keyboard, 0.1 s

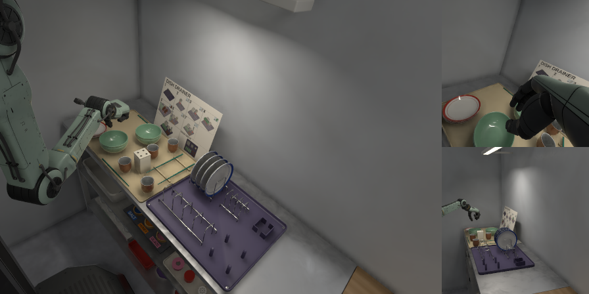R -368 736 993, -20 94 28, 37 -19 91, 30, tips 19 32 149, 30 80 150, 9 81 150, -13 48 80. Base. Camera 1729, 10 63 77, 99 -16 0

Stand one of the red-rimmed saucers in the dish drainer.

> a21 f15 w10 q4 l3
